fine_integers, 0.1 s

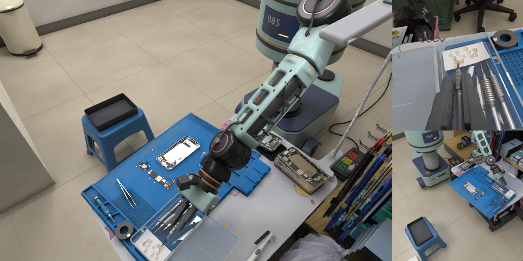R 821 270 473, 82 7 -56, 9 -100 0, 10. Camera 945 521 1083, -44 -55 -71, -77 63 -1
82145,27031,47272,-27389,-1296,-14504,974

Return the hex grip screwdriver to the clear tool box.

82095,26962,47004,-27376,-1344,-14607,943
